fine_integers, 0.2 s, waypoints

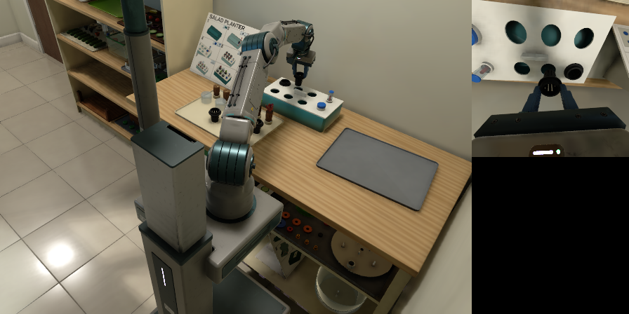R 779 225 160, 33 8 -94, -21 98 1, 38. Base. Camera -504 -473 906, 59 47 -66, 65 -76 4
77856,22529,16007,-2956,27872,622,3843,0,0,0

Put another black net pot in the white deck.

78213,22336,15596,-2941,27830,618,3257,-11,3,1
